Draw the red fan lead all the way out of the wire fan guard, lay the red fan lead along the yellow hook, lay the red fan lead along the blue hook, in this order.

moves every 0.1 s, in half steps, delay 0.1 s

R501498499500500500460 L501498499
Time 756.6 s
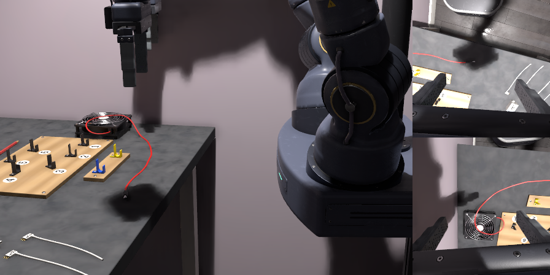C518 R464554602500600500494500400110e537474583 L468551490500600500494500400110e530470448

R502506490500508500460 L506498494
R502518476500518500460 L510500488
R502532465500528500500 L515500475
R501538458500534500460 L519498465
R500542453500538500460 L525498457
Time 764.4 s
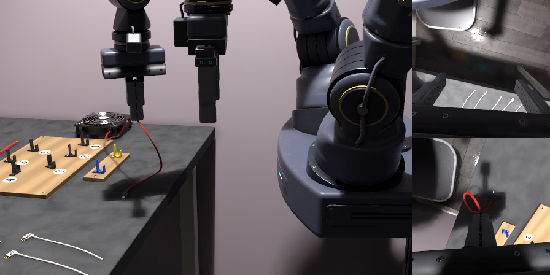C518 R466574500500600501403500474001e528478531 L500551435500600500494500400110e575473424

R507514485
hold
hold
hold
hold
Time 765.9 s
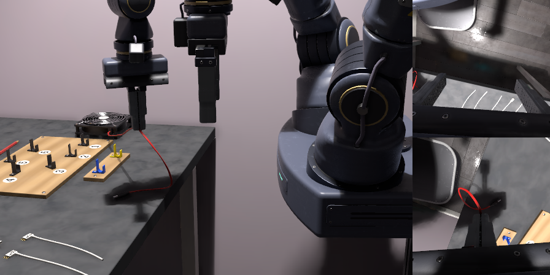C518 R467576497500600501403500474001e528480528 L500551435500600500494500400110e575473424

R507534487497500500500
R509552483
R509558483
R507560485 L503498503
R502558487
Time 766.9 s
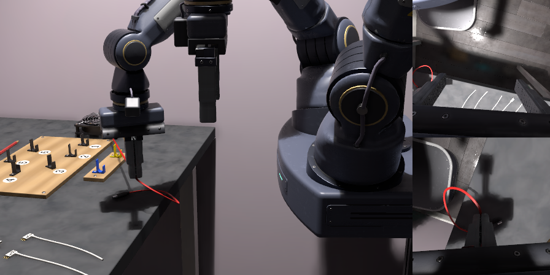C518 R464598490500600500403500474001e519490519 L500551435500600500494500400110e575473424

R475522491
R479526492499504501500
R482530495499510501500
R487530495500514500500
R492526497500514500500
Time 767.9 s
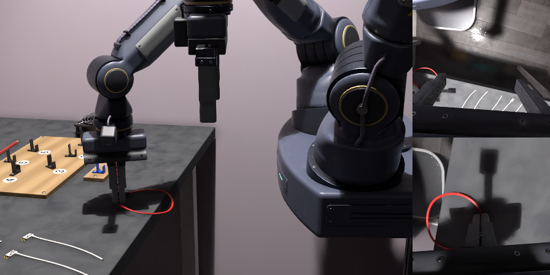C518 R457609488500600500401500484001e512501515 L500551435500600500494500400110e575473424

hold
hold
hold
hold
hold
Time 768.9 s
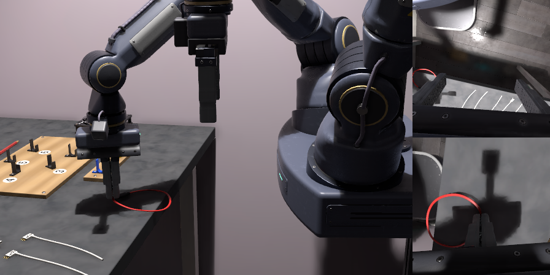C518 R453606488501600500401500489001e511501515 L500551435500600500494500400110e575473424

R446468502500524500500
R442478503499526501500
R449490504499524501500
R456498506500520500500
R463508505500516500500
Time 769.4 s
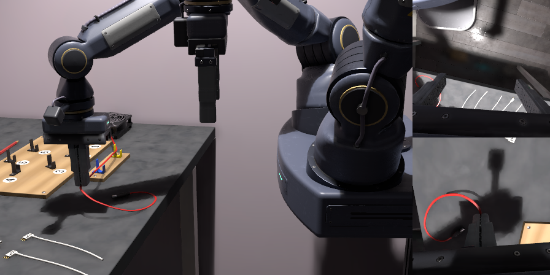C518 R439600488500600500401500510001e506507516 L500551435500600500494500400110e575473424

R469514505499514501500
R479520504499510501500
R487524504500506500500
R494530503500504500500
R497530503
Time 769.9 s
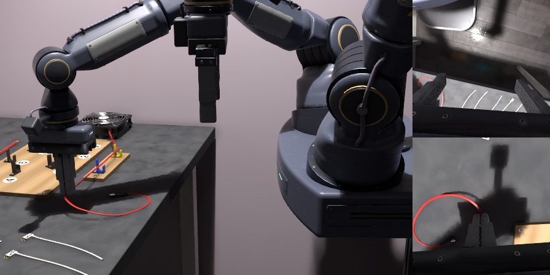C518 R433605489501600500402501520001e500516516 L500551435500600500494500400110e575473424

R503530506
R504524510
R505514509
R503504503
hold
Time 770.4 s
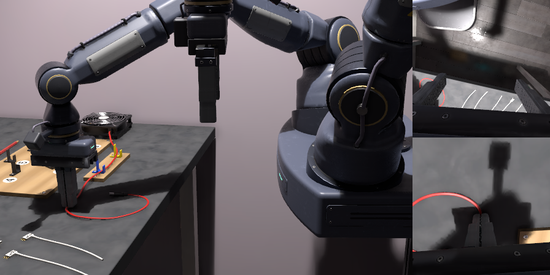C518 R433611490500600500402500521001e499519516 L500551435500600500494500400110e575473424

hold
hold
hold
hold
hold
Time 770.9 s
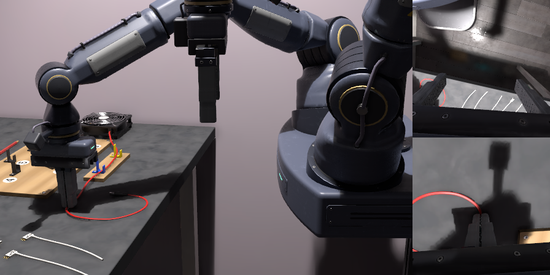C518 R433612490500600500402500520001e499519516 L500551435500600500494500400110e575473424

hold
hold
hold
R501498501500500500529
hold
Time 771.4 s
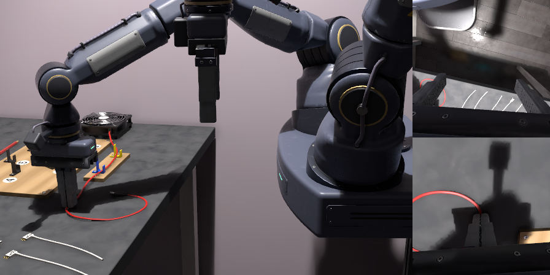C518 R433611490500600500402500520001e499519516 L500551435500600500494500400110e575473424

hold
hold
hold
hold
R501494501
R501478501
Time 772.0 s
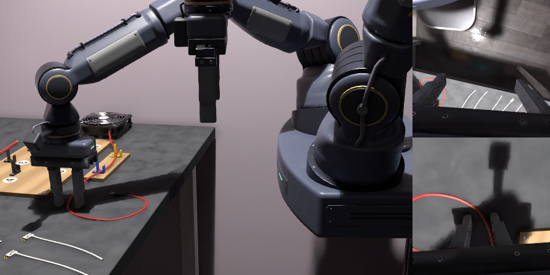C518 R433611490501600500402501520030e499519516 L500551435500600500494500400110e575473424

R503458503
R503434503
R508418506
R522408512
R539412521
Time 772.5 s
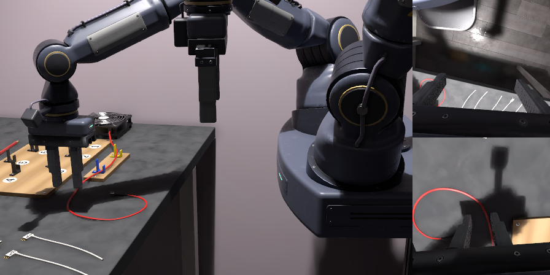C518 R433599490500600500402500520030e502512517 L500551435500600500494500400110e575473424

R553420530
R564428533
R564440533
R559448530
R546460525
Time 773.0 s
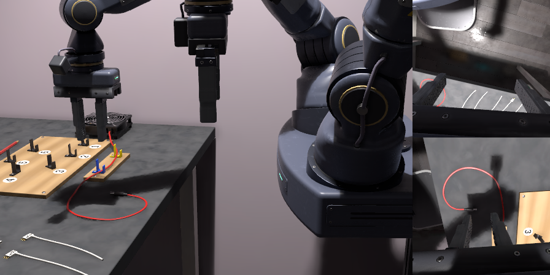C518 R446580497500600499402500520030e515492523 L500551435500600500494500400110e575473424

R529474516
R514490509
R506496503
hold
hold
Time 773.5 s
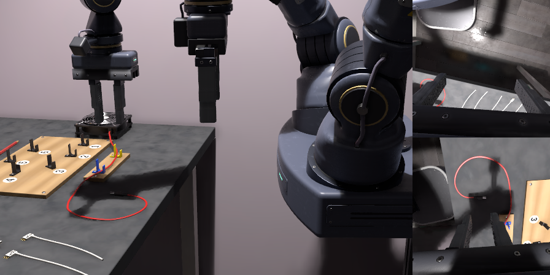C518 R453574501500600500402500520030e521485526 L500551435500600500494500400110e575473424

hold
hold
hold
hold
hold
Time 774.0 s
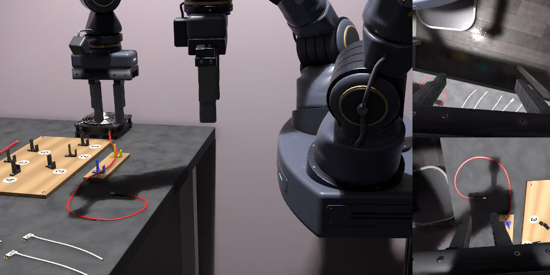C518 R453574500500600500402501520030e521485526 L500551435500600500494500400110e575473424

hold
hold
hold
hold
hold
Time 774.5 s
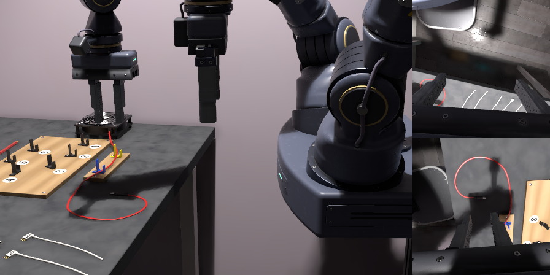C518 R453574500500600500402501520030e521485526 L500551435500600500494500400110e575473424

done
